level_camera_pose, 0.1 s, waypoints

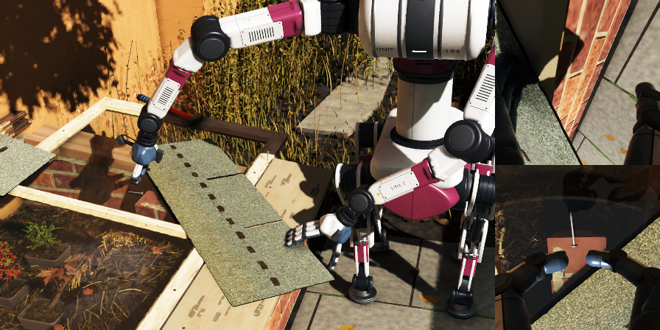R -407 941 1855, -30 93 19, 25 -12 96, 17, tips 0 -18 129, 23 103 129, 0 16 130, -23 103 129. L 112 1093 1612, -63 77 10, 77 63 -8, 126, tips 0 76 145, 23 -74 146, 0 -74 146, -23 -74 147. Camera 1243, -3 44 90, 100 7 0
R398735714470593519525488596017t500500500i500500500m500500500r500500500 L528773653437577510577563492126t500500500i500500500m500500500r500500500

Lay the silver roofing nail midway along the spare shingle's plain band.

R398735714470593519525488596016t500499499 L528774653440579510579561491117i500505502m500505502r500505502
